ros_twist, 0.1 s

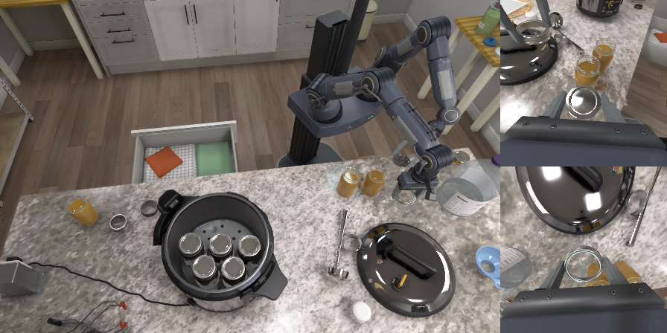R 619 -251 186, 0 0 -100, -49 -87 0, 71. L 487 -112 150, 4 -74 -67, -100 -5 0, 65. Base. Camera 815 -1002 1168, -49 28 -82, 51 86 -1

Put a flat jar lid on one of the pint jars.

right_twist: {linear: {x: 0.000, y: 0.000, z: 0.000}, angular: {x: 0.00, y: 0.00, z: 0.00}}
right_gripper: {position: 0.068}
left_twist: {linear: {x: -0.013, y: -0.077, z: 0.022}, angular: {x: 0.03, y: -0.01, z: -0.08}}
left_gripper: {position: 0.063}
cmd_vel: {linear: {x: 0.000, y: 0.000}, angular: {z: 0.00}}
